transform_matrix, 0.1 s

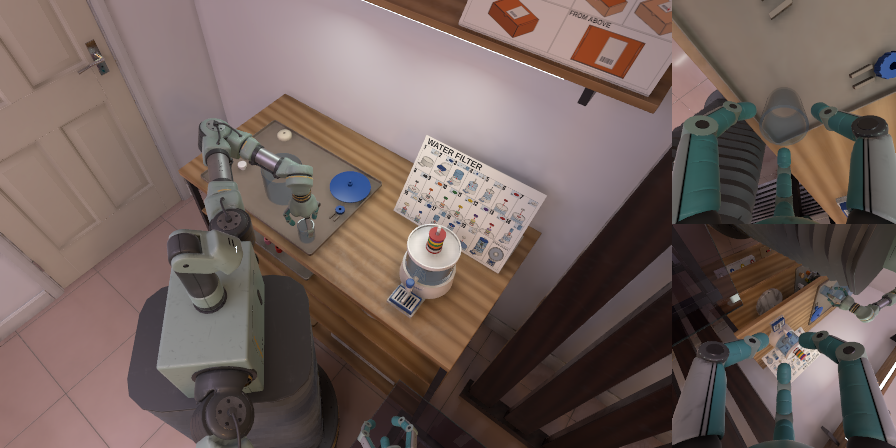R 355 -249 298, -1 77 -64, -1 64 77, 40, tips 0 -28 147, 24 14 147, -24 14 147. L 212 450 80, 0 0 -100, 71 70 0, 71, tips 0 43 147, 38 -22 146, -37 -22 147. Base. Camera 254 -421 1268, 4 59 -81, 100 -9 -2
right matrix: -1.000 -0.006 -0.011 0.355 -0.012 0.644 0.765 -0.249 0.002 0.765 -0.644 0.298; gripper: 0.040; thumb: 0.000 -0.028 0.147; index: 0.024 0.014 0.147; middle: -0.024 0.014 0.147
left matrix: -0.704 0.710 0.003 0.212 0.710 0.704 0.000 0.450 -0.002 0.002 -1.000 0.080; gripper: 0.071; thumb: 0.000 0.043 0.147; index: 0.038 -0.022 0.146; middle: -0.037 -0.022 0.147
base: 0.000 0.000 0.000

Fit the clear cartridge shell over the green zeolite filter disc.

right matrix: -1.000 -0.006 -0.011 0.354 -0.013 0.643 0.766 -0.249 0.002 0.766 -0.643 0.299; thumb: 0.000 -0.029 0.147; middle: -0.025 0.014 0.147
left matrix: -0.704 0.710 0.002 0.212 0.710 0.704 0.000 0.449 -0.001 0.001 -1.000 0.065; thumb: 0.000 0.044 0.146; index: 0.038 -0.022 0.147; middle: -0.038 -0.021 0.146
